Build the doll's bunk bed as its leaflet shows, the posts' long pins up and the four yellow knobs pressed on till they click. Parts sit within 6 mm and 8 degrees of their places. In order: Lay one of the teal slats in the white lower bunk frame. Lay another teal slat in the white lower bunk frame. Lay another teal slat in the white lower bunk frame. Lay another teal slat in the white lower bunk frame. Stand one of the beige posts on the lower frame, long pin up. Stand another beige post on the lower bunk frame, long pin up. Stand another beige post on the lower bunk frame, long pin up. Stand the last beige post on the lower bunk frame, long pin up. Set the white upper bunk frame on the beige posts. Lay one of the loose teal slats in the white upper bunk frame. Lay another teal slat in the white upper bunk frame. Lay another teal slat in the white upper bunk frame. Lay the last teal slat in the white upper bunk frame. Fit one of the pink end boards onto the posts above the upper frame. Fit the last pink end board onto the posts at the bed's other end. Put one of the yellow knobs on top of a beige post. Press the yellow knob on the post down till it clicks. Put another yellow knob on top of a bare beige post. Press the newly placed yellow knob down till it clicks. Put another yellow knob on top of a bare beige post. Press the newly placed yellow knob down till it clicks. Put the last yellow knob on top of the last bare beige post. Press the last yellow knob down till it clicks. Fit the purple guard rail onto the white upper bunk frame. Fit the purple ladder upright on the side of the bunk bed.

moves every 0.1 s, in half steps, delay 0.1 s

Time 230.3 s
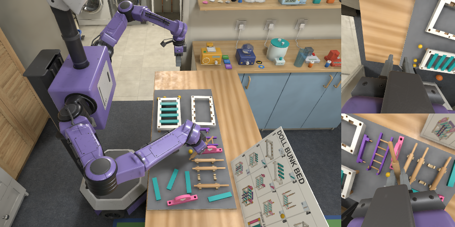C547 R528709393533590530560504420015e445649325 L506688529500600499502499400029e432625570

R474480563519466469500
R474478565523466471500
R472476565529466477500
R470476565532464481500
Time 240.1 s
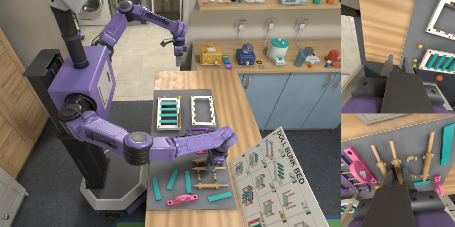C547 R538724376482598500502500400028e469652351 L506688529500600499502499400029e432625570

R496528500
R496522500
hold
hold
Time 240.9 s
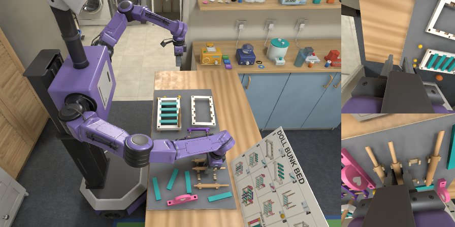C547 R537729376483598500502500400015e469653351 L506688530500600499502499400029e432625570

R500500500500500500500
hold
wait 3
R500488500
R500474500
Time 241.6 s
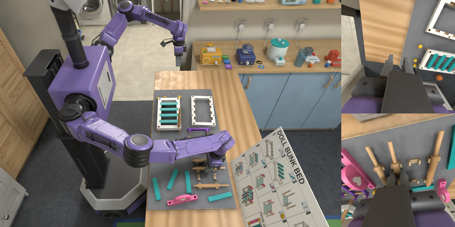C547 R537729376483599500502500400015e469653351 L506688529500600499502499400029e432625570

R500454502502496496500
R496442504502490492500
R490440512506480484500
R481446523509472476500
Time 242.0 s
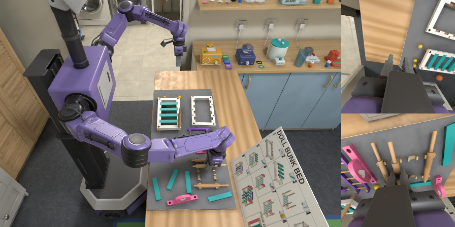C547 R537721377487599500506501400015e467649348 L506688530500600499502499400029e432625570

R473458533513464472500e450484433
R465468541515462470500e448498433
R461476545517462470500
R461480547517462470500
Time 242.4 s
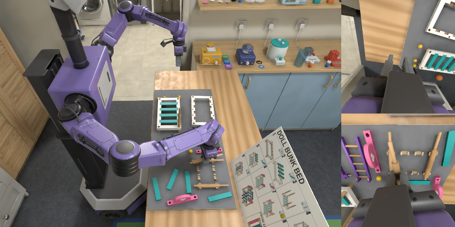C547 R532715382502600506526505404015e459647337 L506688529500600499502499400029e432625570

R459482549517462470500
R459482549519462469500
R457482549519460469500
R457482549519460469500
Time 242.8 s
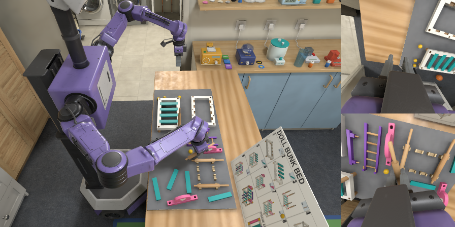C547 R526712390517597517546508412015e451648329 L506688530500600499502499400029e432625570

R457482549517462470500
R457482549517462470500
R457480549517462470500
R457480549517462470500
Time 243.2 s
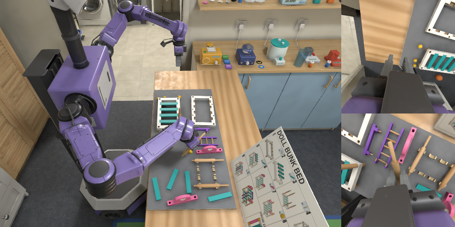C547 R519710397527591531565506424015e443650324 L506688530500600499502499400029e432625570

R455480551519462469500
R455480551519462471500
R453478551525462477500
R451478551530462483500
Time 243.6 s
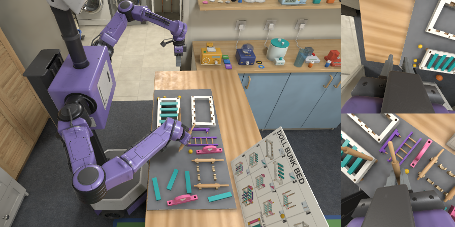C547 R512706405533582546580502440015e436652320 L506688529500600499502499400029e432625570

R449478551534462489500
R447478551536460491500
R447478551536460493500
R447476551536462493500
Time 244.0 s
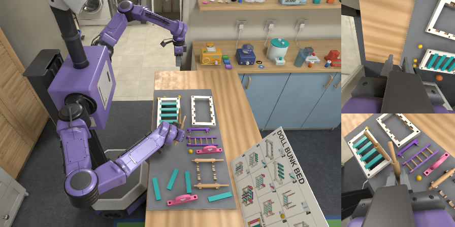C547 R504703414525570566591506459015e431654318 L506688529500600499502499400029e432625570

R447476551536462493500e490520498
R447476549536462493500
R447476549536462491500
R445476547536462491500
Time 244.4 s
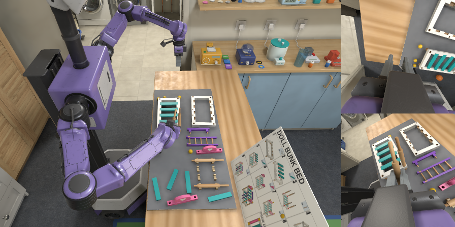C547 R496700421512556582598508480015e430657318 L506688530500600499502499400029e432625570

R445476547536460491500
R445476547536460493500
R445478545536460493500
R447482543536462493500
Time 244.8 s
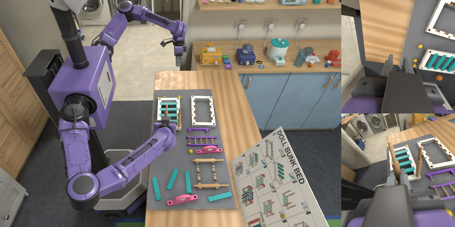C547 R487696429496539592600506502015e432660319 L506688529500600499502499400029e432625570

R451490537534464495500
R457502533532466495500
R467520523526470497500
R478532515522478499500
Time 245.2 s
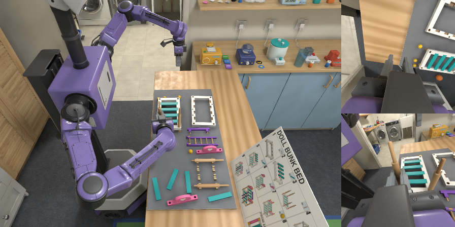C547 R480696434479523595598501522015e437664322 L506688529500600499502499400029e432625570

R488536506514486502500
R494532502
R498522500
hold
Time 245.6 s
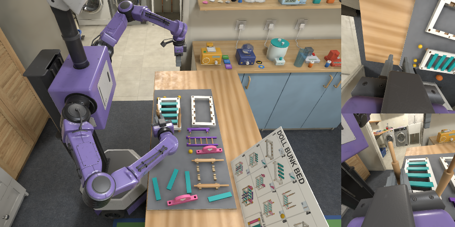C547 R479701435473517595596500528015e439668324 L506688529500600499502499400029e432625570

hold
R500500500498500500500
hold
hold
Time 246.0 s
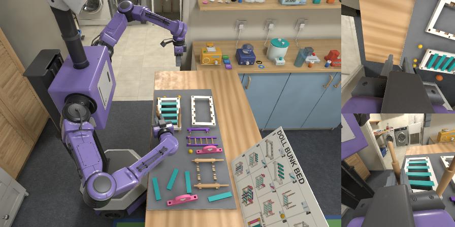C547 R479701435473517595596500528015e439668324 L506688529500600499502499400029e432625570

hold
hold
R498504502
R498506502
R498510502
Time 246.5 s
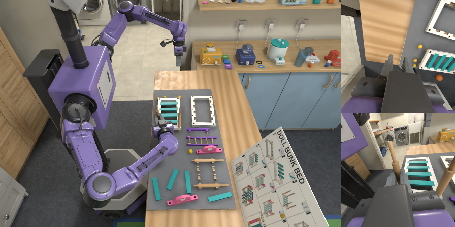C547 R478702435473517595596500528015e439668324 L506688529500600499502499400029e432625570

R500512500
R500514500
R500516500
R500516500
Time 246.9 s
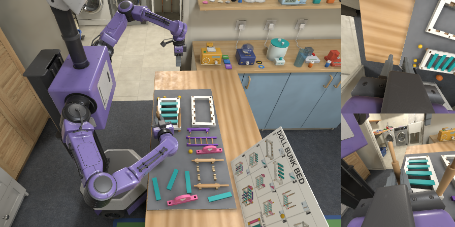C547 R478704436473517595596500528015e440669324 L506688529500600499502499400029e432625570

R500516500
R500514500
R498514500e496510500
hold
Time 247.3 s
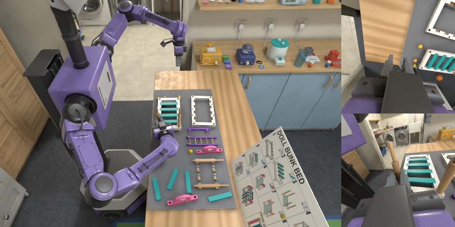C547 R478706435473517595596500528015e440670324 L506688529500600499502499400029e432625570

hold
R500502500
hold
hold
R500500500502500500510
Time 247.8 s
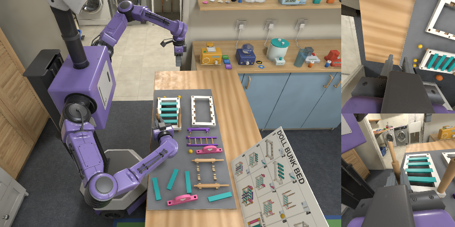C547 R478707435473517595596500528015e440671325 L506688529500600499502499400029e432625570

hold
hold
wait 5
R504498488
R509496474498502498503
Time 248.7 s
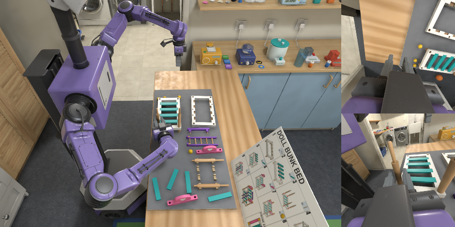C547 R478707435473516595596500528025e440671325 L506688529500600499502499400029e432625570

R519492449494506498500
R526490433490510498500
R536492429482520500500
R544496437474526503500
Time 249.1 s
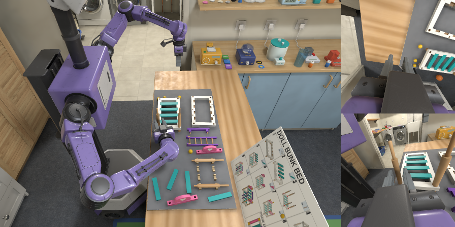C547 R481706428476520595597500524028e435667321 L506688530500600499502499400029e432625570

R551502451468532505500
R553504461464534505500
R555508469464536507500
R555508471462536507500
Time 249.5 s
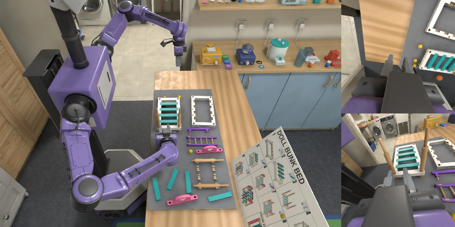C547 R489706420491536593600505508028e431662318 L506688529500600499502499400029e432625570

R555508473464538507500
R555508473462538507500
R555506473464536507500
R553506471464536507500
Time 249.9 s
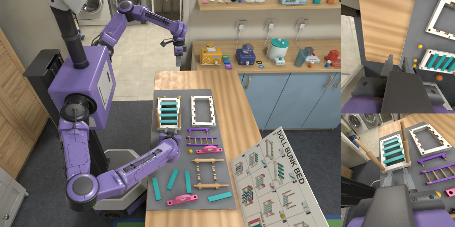C547 R497707416507553584599509486028e430658318 L506688529500600499502499400029e432625570

R553506471464536507500
R553508471462538507500e520488507
R553506471462538507500e528488511
R553506469462538507500e530492513
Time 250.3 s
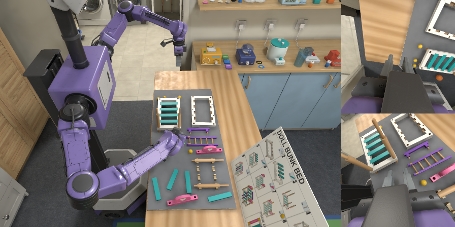C547 R506709411519569570594508466028e433656319 L506688529500600499502499400029e432625570

R553504467462536507500e536486515
R551504467464536509500
R551504467466536513500
R547504469470536517500
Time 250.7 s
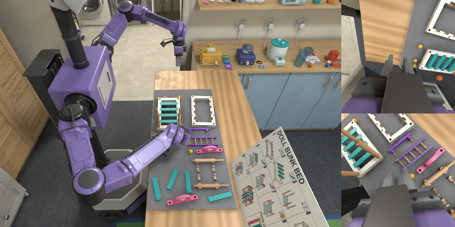C547 R514709406528582550585503447028e439654322 L506688529500600499502499400029e432625570

R545504469473536523500
R543504471477536529500
R543504471479536531500
R543502471481536533500
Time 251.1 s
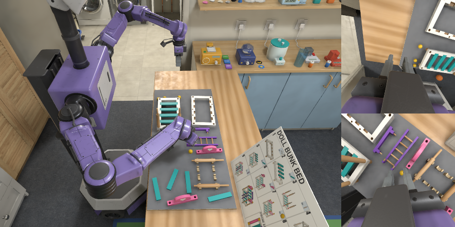C547 R521710401524591532573505431028e448651327 L506688529500600499502499400029e432625570

R541502471481536533500
R541502473481536533500
R539500473481536533500
R539500473481536533500e556488561
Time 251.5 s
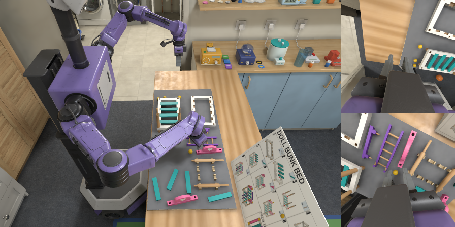C547 R528711397512597519556509418028e457647335 L506688529500600500502500400029e432625570

R539500473483536532500
R539502473483536532500
R539500475481536533500
R539500475481536531500
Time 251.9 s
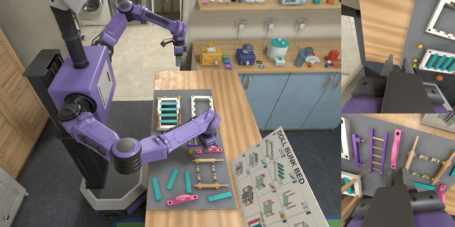C547 R534711392497600509538509408028e466645346 L506688529500600499502499400029e432625570

R537500475481536531500
R535504475483534530500
R527510479485534530500
R520520483487532528500
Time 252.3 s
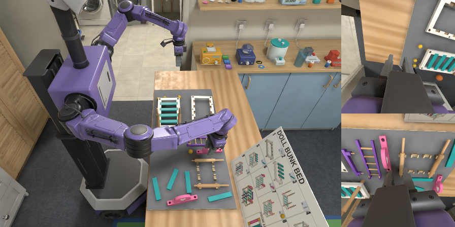C547 R540711388480598501518505402028e473646361 L506688530500600499502499400029e432625570

R506532488489526524500
R496538492492520518500
R490536496
R490530498498506506500
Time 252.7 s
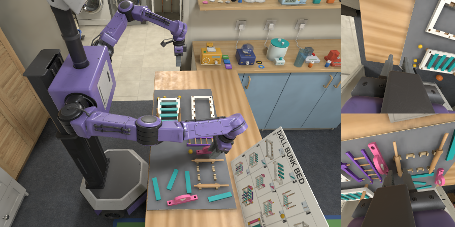C547 R541716387467595500503501400028e477653373 L506688530500600499502499400029e432625570

R494520498
hold
hold
hold
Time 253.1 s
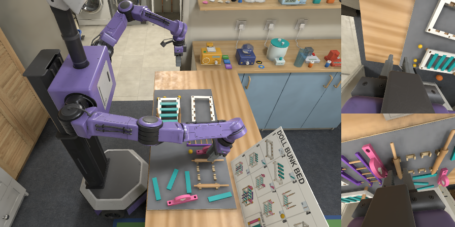C547 R540719386466594500502500400028e477654373 L506688529500600499502499400029e432625570

hold
R496506500
R494516500
R490526500
R488534500
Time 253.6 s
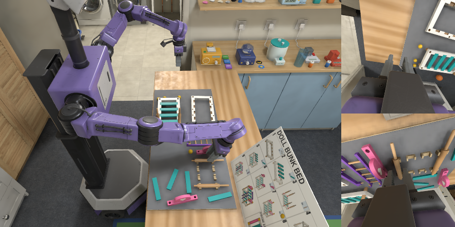C547 R539720386466594500502500400028e477654372 L506688530500600499502499400029e432625570

R486536498
R486534500
R490528500
R492522500
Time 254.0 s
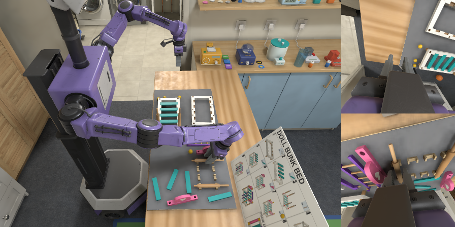C547 R537726386466594500502500400028e476655370 L506688529500600499502499400029e432625570

hold
hold
hold
R500500500500500500472
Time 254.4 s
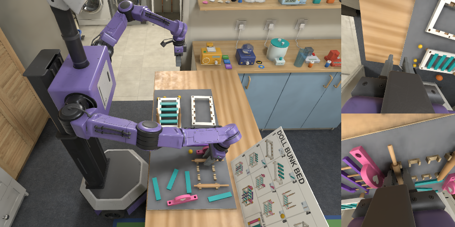C547 R537728386466594500502500400028e476656369 L506688530500600499502499400029e432625570

hold
hold
hold
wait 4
R500486500e496498492
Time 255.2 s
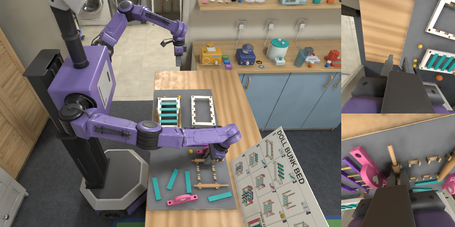C547 R537728386466594500502500400015e476656369 L506688529500600499502499400029e432625570

R500472500500500498500
R500448498500498494500
R502428498500496488500
R504400500501492476500
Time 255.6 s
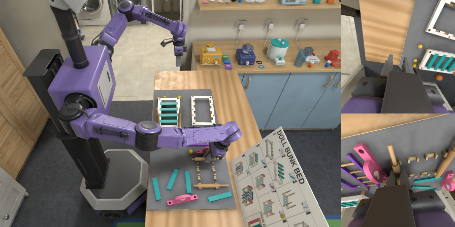C547 R537722386468595499503500400015e475652365 L506688529500600499502499400029e432625570

R506378502503490468500e464424421
R508366510505486460500
R511368524505486456500
R511384548507484452500
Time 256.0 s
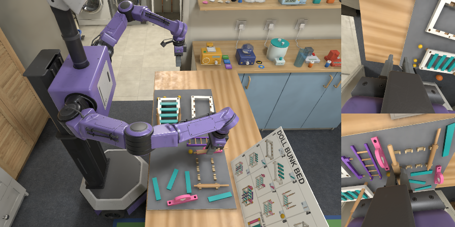C547 R538703387488599499509501400015e469640353 L506688529500600499502499400029e432625570

R512408574507484452500
R513436604509484452500e484476482
R513460626509484452500e494486498
R512478642511484452500e506496512 L500500500
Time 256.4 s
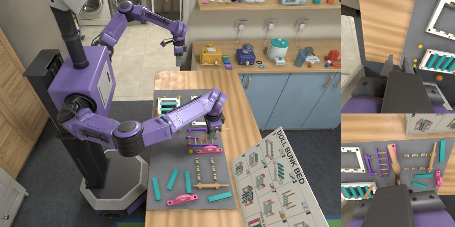C547 R540691401514599503518500402015e465634350 L506688529500600499502499400029e432625570

R508488650513484452500e513498522
R498494654513484454500e515498528
R488496656513484454500e515498530
R476496655515484454500e517496536
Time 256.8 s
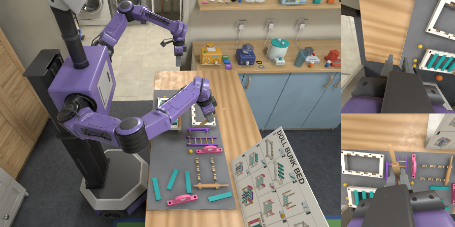C547 R541689424538592510526500403015e468634354 L506688529500600499502499400029e432625570

R464494651515484456500e517494540
R450494647515484458500e515492540
R436494642515484460500e515490544
R426494634517486462500e517494550
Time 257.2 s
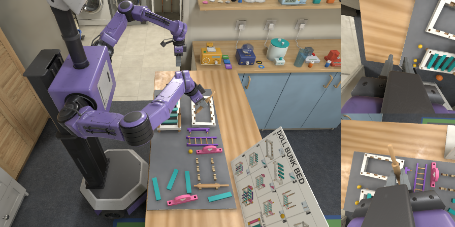C547 R535688448557580521534500406015e470632360 L506688529500600499502499400029e432625570

R415494630517486464500e517496556
R411494626517486466500e518496564
R409494624515486464500e520504575
R409500622517486464500e520510583
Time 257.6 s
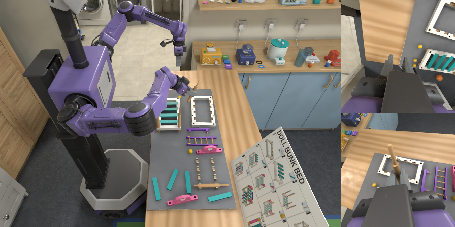C547 R521687468569565531541501409015e473631370 L506688529500600499502499400029e432625570

R413512618517486462500e522528591
R425532602519486461500
R442552580519486461500
R461564553517488468500
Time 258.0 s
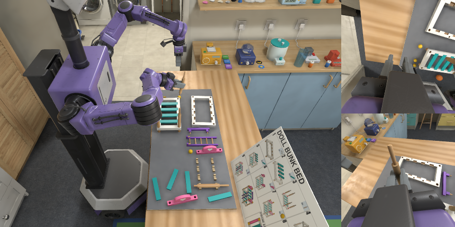C547 R509691485578547541547500412015e476637383 L506688530500600499502499400029e432625570

R477566531515490474500
R488556514510492484500
R494542504
R496524502
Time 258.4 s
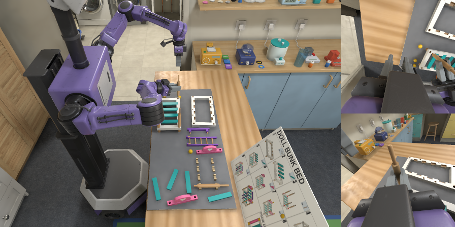C547 R506700489581534548551500414015e478646388 L506688529500600499502499400029e432625570

R498512500
hold
hold
hold
hold
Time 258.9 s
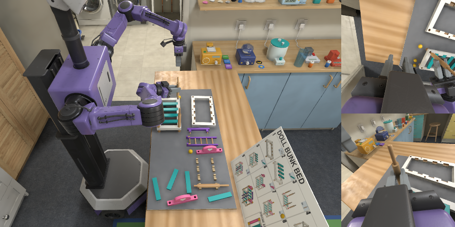C547 R506702489581534548552500414015e478646388 L506688530500600499502499400029e432625570

hold
R502502498
R502504498
R502508496502500498500
R500510498
R500512498
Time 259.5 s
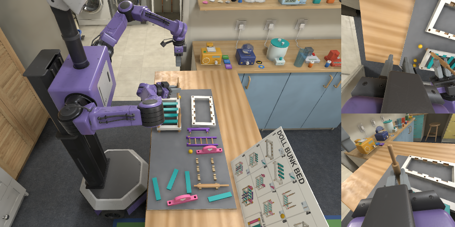C547 R506703488581534548551500414015e478647388 L506688530500600499502499400029e432625570

R500512500500500500500
R500512500
R500512500
R500512500
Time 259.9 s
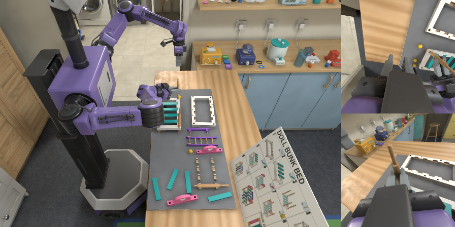C547 R506704488581533548551500414015e478648388 L506688530500600499502499400029e432625570

R500512500
R500512500
R500512500
R500510500
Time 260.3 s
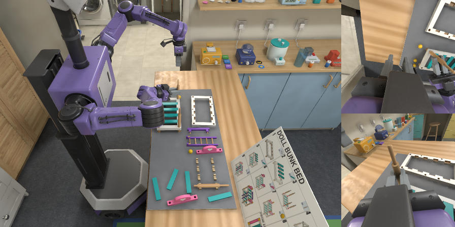C547 R507706488581534548551500414015e478649389 L506688530500600499502499400029e432625570

hold
R500504498
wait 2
R500500500500500500500
hold
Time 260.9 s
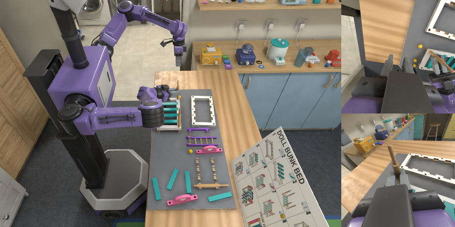C547 R506707488581533549552500414015e478650389 L506688529500600499502499400029e432625570

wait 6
R500500500500500500510
hold
hold
hold
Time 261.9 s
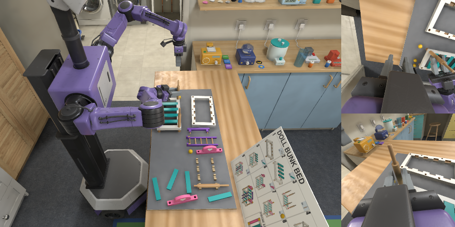C547 R507707488581533549552500414025e478650389 L506688530500600499502499400029e432625570

hold
hold
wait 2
R490498492
R478492487500502502503
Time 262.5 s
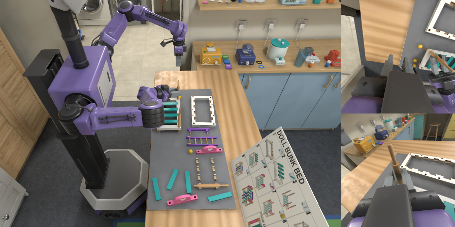C547 R506707488581533549552500414025e478650389 L506688530500600499502499400029e432625570

R463472477498502504500
R455448471496504508500
R459414469492506514500
R467392467489510522500
